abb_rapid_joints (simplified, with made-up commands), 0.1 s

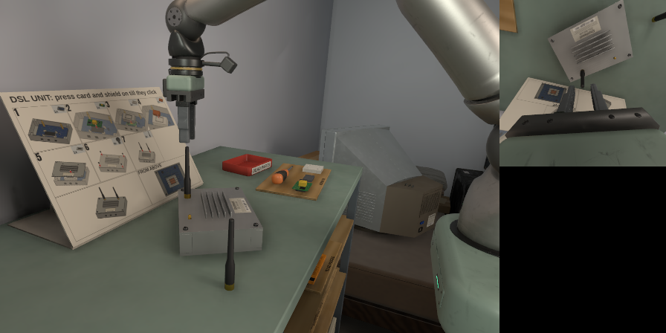R joints -19 37 -19 77 12 68 160, 634 75 186, 0 0 -100, -33 95 0, 30. Torso joints 476. Base. Camera 228 651 322, 39 -88 -28, -91 -42 4
MoveAbsJ [-19.1,36.9,-18.9,76.9,12.2,68.4,160.1], v10, fine, tool0;
g_MoveTo 30.0;
Set_torso [476.0];
Set_base [0.0,0.0,0.0];

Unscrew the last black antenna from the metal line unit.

MoveAbsJ [-19.0,37.7,-18.8,77.8,12.4,66.7,159.8], v40, fine, tool0;
Set_base [0.0,-0.1,0.0];
